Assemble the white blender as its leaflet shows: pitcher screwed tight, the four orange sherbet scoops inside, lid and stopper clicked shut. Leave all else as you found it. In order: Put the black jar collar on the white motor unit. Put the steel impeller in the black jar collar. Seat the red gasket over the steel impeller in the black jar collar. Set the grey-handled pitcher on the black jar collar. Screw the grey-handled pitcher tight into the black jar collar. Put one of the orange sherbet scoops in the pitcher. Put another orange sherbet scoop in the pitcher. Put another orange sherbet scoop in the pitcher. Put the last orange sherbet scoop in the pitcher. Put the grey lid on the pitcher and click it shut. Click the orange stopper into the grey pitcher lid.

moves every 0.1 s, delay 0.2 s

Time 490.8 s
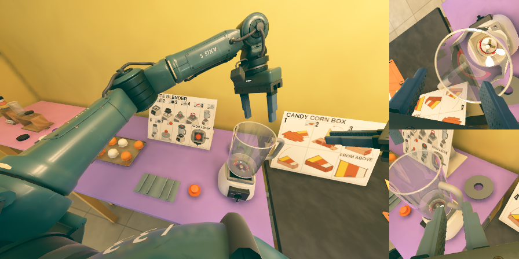C540 R587555311455559567583500556021e632538203 L550552328542585469457549576066e460534325 E515540

L495492518494478465500
L483491526494474469500
L469493534493471473500
L459495539492469476500
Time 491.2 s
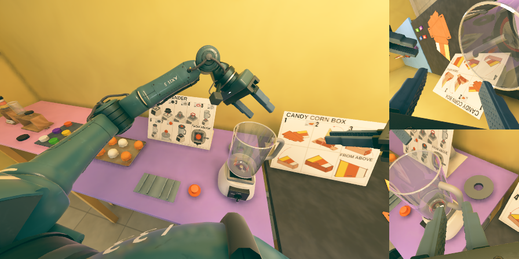C540 R587555311455559567583500556021e632538203 L548549335585550481469574560066e437554324 E515540

L451498541493469480500
L447500541494470483500
L445503539494472486500
L443506537494474488500
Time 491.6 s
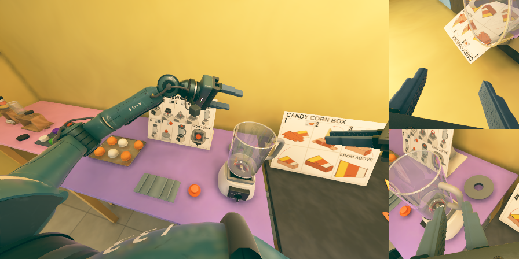C540 R587555311455559567583500556021e632538203 L528548352596522519472588538066e411564313 E515540

L441508535494476490500
L440510533494477491500
L439512530494478491500
L438514527494478492500
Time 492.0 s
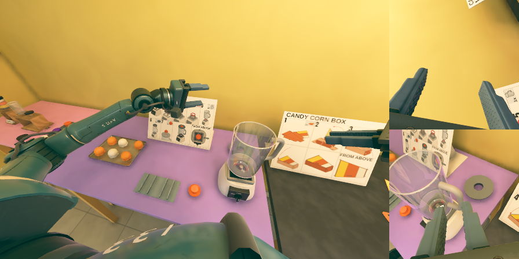C540 R587555311455559567583500556021e632538203 L503551367585510551476595521066e395566300 E515540

L437516524493479493500
L436518523492479493500
L436520520492480494500
L436523518491480494500
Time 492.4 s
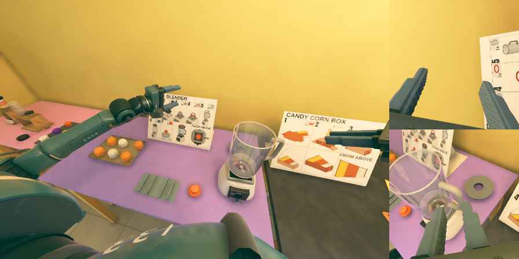C540 R587555311455559567583500556021e632538203 L477557378568508573483598505066e386570287 E515540

L435525515490481494500
L435527512490481493500
L436528509490482493500
L436531507488482492500
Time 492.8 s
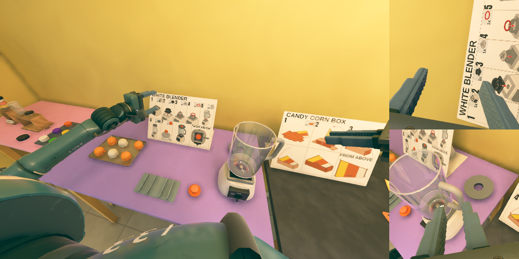C540 R587555311455559567583500556021e632538203 L450567384547513587493599488066e382574275 E515540

L437533504487483491500
L438535501487483491500
L439536498487484490500
L441537495487484488500
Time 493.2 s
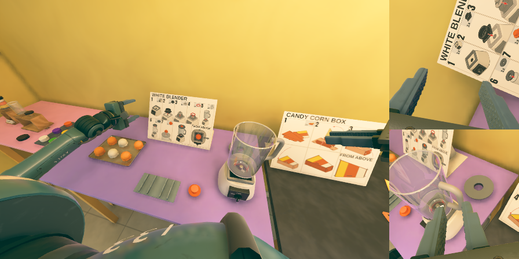C540 R587555311455559567583500556021e632538203 L423580386527525593510595472066e380576265 E515540

L443538492486485486500
L445539490485485485500
L446540488486485483500
L447542487486485480500
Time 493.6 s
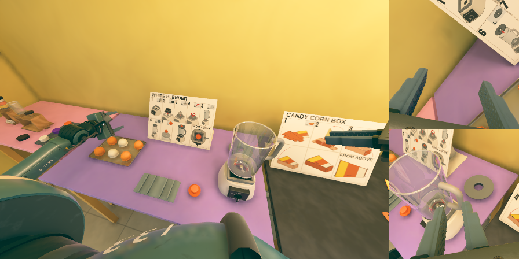C540 R587555311455559567583500556021e632538203 L399596383513540591535584458066e378575259 E515540

L447541486487484476500
L448538487489483473500
L452536488491481469500
L458532491493481467500
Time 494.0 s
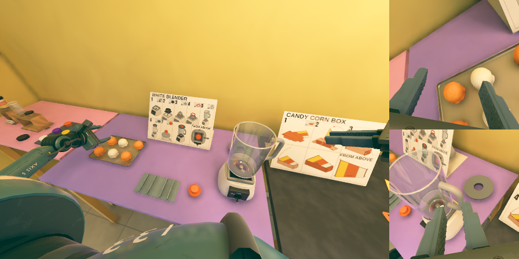C540 R587555311455559567583500556021e632538203 L376613377510553584570557457066e377574257 E515540

L473520495496487476500
L490508498
hold
hold
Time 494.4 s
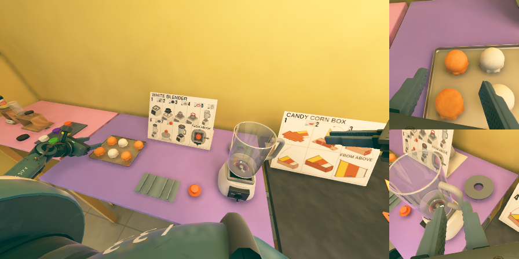C540 R587555311455559567583500556021e632538203 L364622375513555583591527469066e381579259 E515540

L493507500499493489500
L486514500499487478500
L489515501499486479500
L495509502499489487500
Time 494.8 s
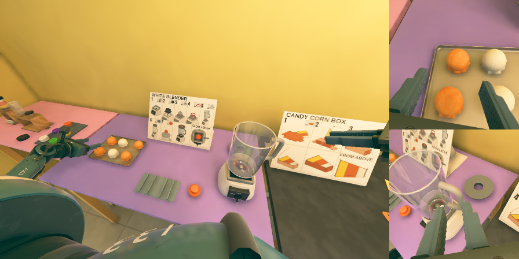C540 R587555311455559567583500556021e632538203 L362625375513554583597512477066e382581260 E515540

L499504501499494494500
hold
hold
L500508501
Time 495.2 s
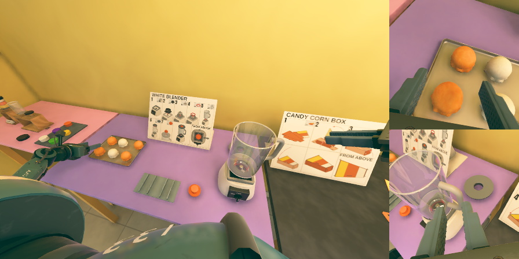C540 R587555311455559567583500556021e632538203 L360628375511553584599499487066e383583261 E515540

L500516501
L500525502499500501500
L500529503
L501525503
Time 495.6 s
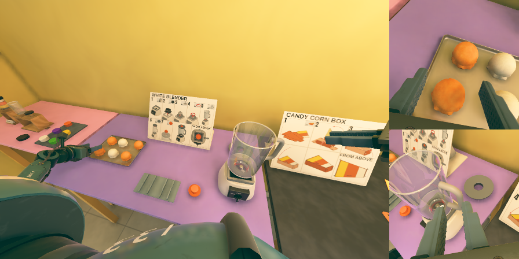C540 R587555311455559567583500556021e632538203 L360634376511554584599500487066e386585264 E515540

L502518503
L501509502
L500504500500501500500
hold
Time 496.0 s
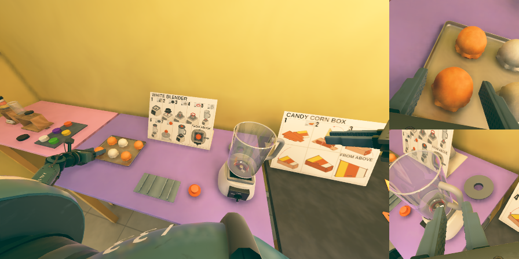C540 R587555311455559567583500556021e632538203 L361642377511554584599500487066e391589269 E515540

L500500500500500500500
hold
hold
L500499500500500500497
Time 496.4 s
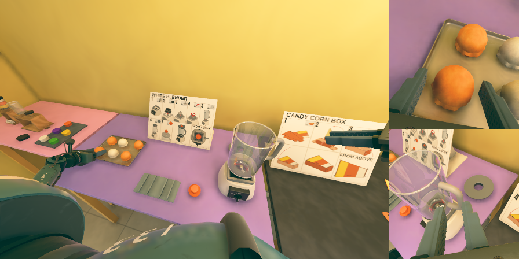C540 R587555311455559567583500556021e632538203 L361642377511554583599500486066e391589269 E515540

L500499500500500500496
hold
L500500500500500500497
hold
L500500500500500500497
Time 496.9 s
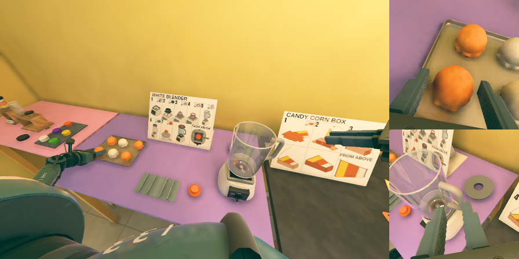C540 R587555311455559567583500556021e632538203 L361642377511554583599500486059e391589269 E515540

hold
L500500500500500500497
hold
L500500500500500500497
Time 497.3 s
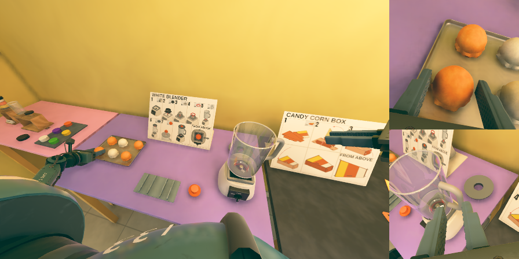C540 R587555311455559567583500556021e632538203 L361642377511554583599500486053e391589269 E515540

hold
L500500500500500500497
hold
L500500500500500500497
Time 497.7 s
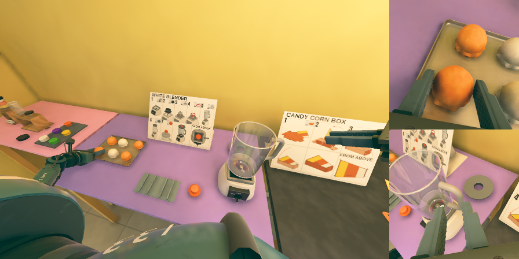C540 R587555311455559567583500556021e632538203 L361642377511554583599500486048e391589269 E515540

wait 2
L500499500
L500490500500501500500
L501479500499503500500e491493493
L510466498498509501500e485486490
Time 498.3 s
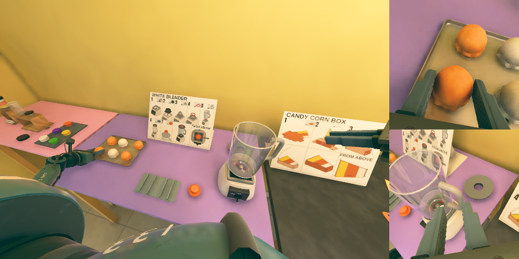C540 R587555311455559567583500556021e632538203 L361642377512554583599500486047e390588268 E515540

L522457497497515501500e481480489
L535453496498519500500
L546454494499521499500
L554456493501521499500
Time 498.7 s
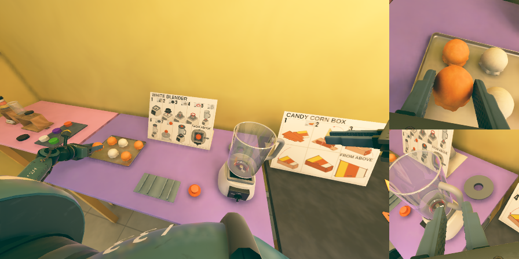C540 R587555311455559567583500556021e632538203 L367626376523557579596501471047e383581264 E515540

L557459492501520499500
L559462492501519499500
L559463492501519499500
L559464490501518499500
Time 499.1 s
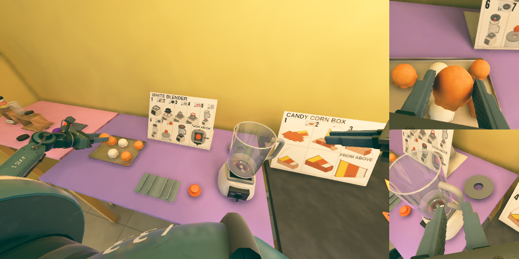C540 R587555311455559567583500556021e632538203 L389609373546556569583500445047e378575261 E515540

L559465490500516499500
L560467490500515500500
L559467489500515500500
L559468488499515500500
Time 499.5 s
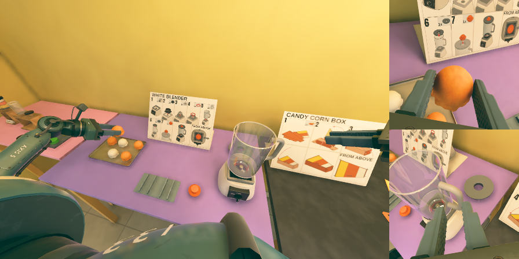C540 R587555311455559567583500556021e632538203 L415594369561556556567500426047e376569264 E515540

L559468488499514501500e499481523
L557470489499513502500
L554472489499512502500e506489528
L553473488498512502500e515506532
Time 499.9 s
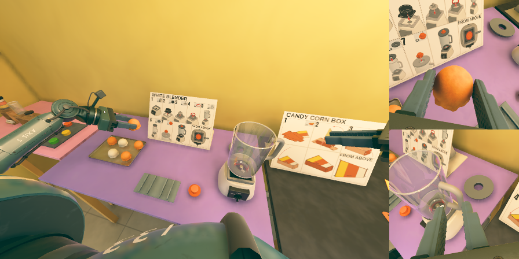C540 R587555311455559567583500556021e632538203 L440581363571557542550501414047e375561273 E515540

L555473488498511503500e524515539
L557473487499511504500e530514543
L559473486499511505500e533506546
L560474485498512506500e538499548
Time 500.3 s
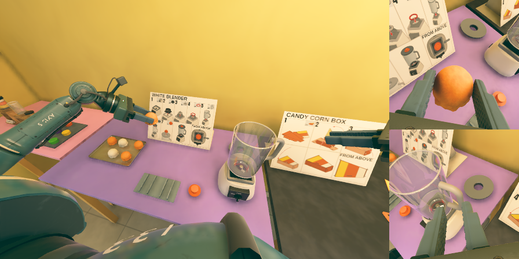C540 R587555311455559567583500556021e632538203 L463569358573562528535500406047e384564288 E515540

L559475485498511507500
L559477484499511508500
L559480483499511509500
L560482482499512510500
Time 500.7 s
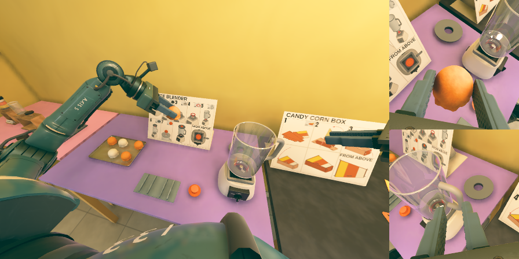C540 R587555311455559567583500556021e632538203 L488559351570570514519500402047e403563308 E515540

L560485482499512511500
L560490481500513513500
L560495480500515514500
L558501479501517516500
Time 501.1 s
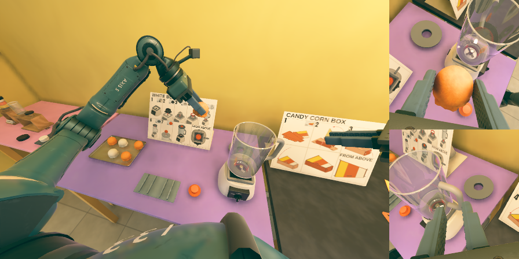C540 R587556311455559567583500556021e632538203 L513553344559581501502500400047e429553323 E515540

L554508479503518517500
L547516481504520517500e558468499
L538522485505521516500e549472495
L529526489506522515500e545483490
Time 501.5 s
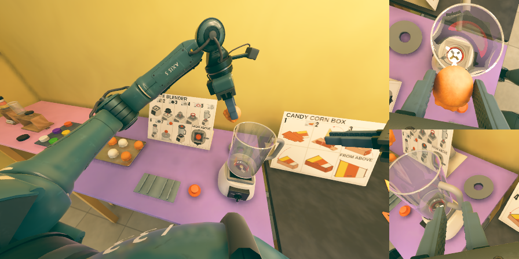C540 R587556311455559567583500556021e632538203 L537554335536593491476500403047e457541325 E515540

L522531491507524514500e537488489
L515535494508525512500e528491491
Re500500500 L509536497508525510500e521499492
L504538499507520508500e513511495
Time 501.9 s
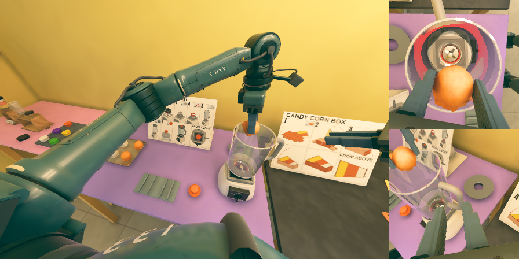C540 R587555311455559567583500556021e632537203 L549566330511599492445500416047e473534321 E515540

L501541500505514505500e506517498
L500534501503507502500e500514500
Re500500500 L499527500e498514500
L500515500500500500500
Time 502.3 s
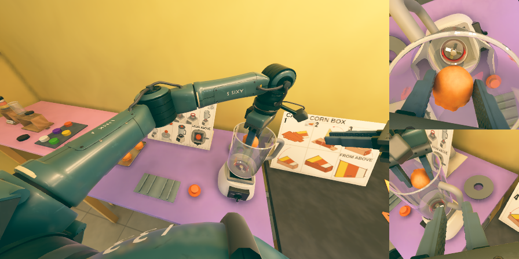C540 R587555311455559567583500556021e632539204 L551583330500600500425500433047e477539320 E515540

hold
hold
hold
hold
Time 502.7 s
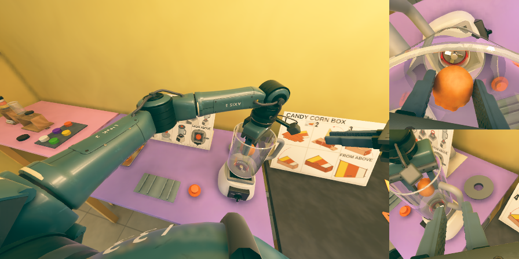C540 R587555311455559567583500556021e632538203 L551589330499600500425500434047e477542319 E515540

hold
L500500500500500500519
hold
hold
hold
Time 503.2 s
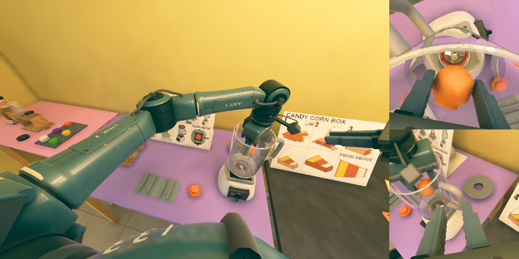C540 R587555311455559567583500556021e632538203 L551589330500600500425500434057e477542319 E515540

hold
hold
L500497500
L500488500
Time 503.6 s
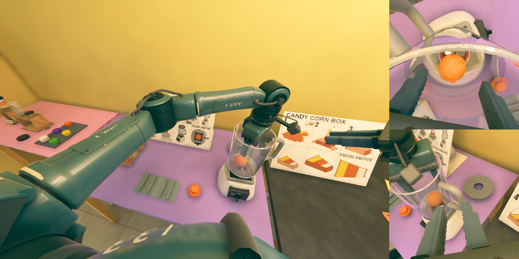C540 R587555311455559567583500556021e632538203 L551589330500600500425500434066e477542319 E515540

L500476500499499499500
L499463501498497498500
L497454502497493497500
L493451505495487495500
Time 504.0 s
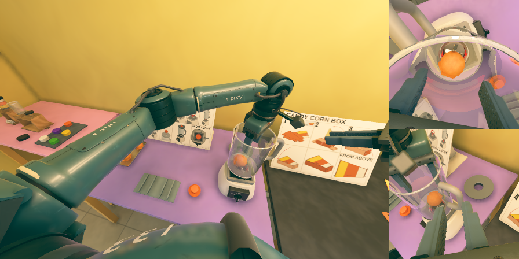C540 R587555311455559567583500556021e632538203 L550579330501600499426500432066e476537320 E515540

L486456509494483493500e478476506
L478466514493480490500
L469478517492479489500
L459492519492478487500
